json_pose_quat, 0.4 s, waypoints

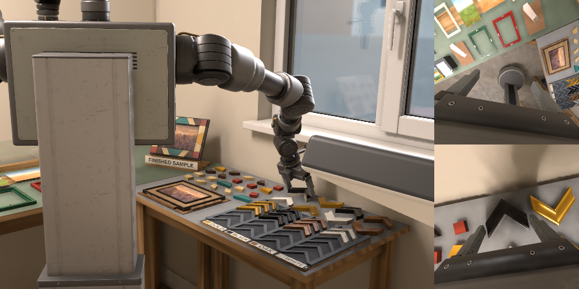R 590 -630 30, 29 -36 -89, -78 -63 0, 95. L 587 236 498, 0 0 -100, 0 -100 0, 110. Base. Camera -1146 -184 619, 97 -8 -23, -8 -100 2
{"right": {"position": [0.590, -0.630, 0.030], "rotation": [0.105, 0.876, -0.419, 0.215], "gripper": 0.095}, "left": {"position": [0.587, 0.236, 0.498], "rotation": [0.000, 1.000, 0.000, 0.000], "gripper": 0.110}, "base": [0.000, 0.000, 0.000]}

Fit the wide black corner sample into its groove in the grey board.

{"right": {"gripper": 0.055}, "left": {"position": [0.588, 0.236, 0.497]}, "base": [0.000, 0.000, -0.001]}
